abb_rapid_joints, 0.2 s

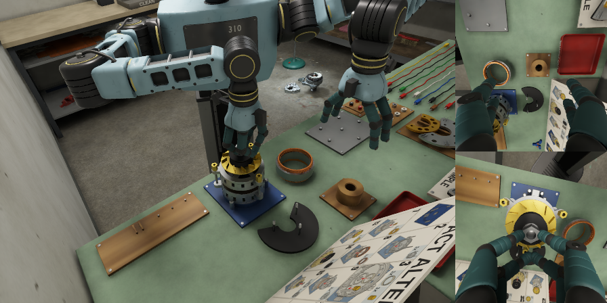R joints 95 16 -86 100 -85 95 134, 400 15 167, 0 0 -100, -66 75 0, 16, tips 19 -16 129, 19 16 130, -19 5 126, -19 -4 126. L joints 134 56 -123 111 -67 87 77, 432 245 219, 0 0 -100, 87 48 0, 108, tips 19 62 131, 19 -62 132, -19 -62 132, -19 62 131. Torso joints 697. Base. Camera 917 -51 611, -76 3 -65, 11 99 -9
T_ROB_R: MoveAbsJ [94.9,16.2,-85.8,100.4,-84.5,94.6,133.5], vmax, fine, tool0;
T_ROB_R: g_MoveTo 16.5;
T_ROB_R: Set_thumb [19.2,-16.2,129.4];
T_ROB_R: Set_index [18.6,16.4,130.5];
T_ROB_R: Set_middle [-18.6,4.6,125.6];
T_ROB_R: Set_ring [-18.6,-4.4,125.8];
T_ROB_L: MoveAbsJ [134.4,56.1,-123.1,111.3,-66.6,86.9,76.6], vmax, fine, tool0;
T_ROB_L: g_MoveTo 108.3;
T_ROB_L: Set_thumb [18.6,62.4,131.1];
T_ROB_L: Set_index [18.6,-62.1,131.5];
T_ROB_L: Set_middle [-18.6,-62.1,131.5];
T_ROB_L: Set_ring [-18.6,62.4,131.2];
Set_torso [697.5];
Set_base [0.0,0.0,0.0];

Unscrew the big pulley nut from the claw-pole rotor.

T_ROB_R: MoveAbsJ [94.3,15.4,-84.8,101.3,-84.8,95.4,105.4], vmax, fine, tool0;
T_ROB_R: g_MoveTo 1.3;
T_ROB_R: Set_thumb [18.1,19.6,105.6];
T_ROB_R: Set_index [18.6,-33.6,85.5];
T_ROB_R: Set_middle [-18.6,-32.3,90.7];
T_ROB_R: Set_ring [-18.6,32.5,90.9];
T_ROB_L: MoveAbsJ [134.4,56.1,-123.2,111.4,-66.7,86.9,76.6], vmax, fine, tool0;
T_ROB_L: g_MoveTo 108.6;
T_ROB_L: Set_thumb [18.5,62.4,130.8];
T_ROB_L: Set_index [18.6,-62.1,131.1];
T_ROB_L: Set_middle [-18.6,-62.1,131.1];
T_ROB_L: Set_ring [-18.6,62.2,131.0];
Set_base [-0.3,0.0,0.0];
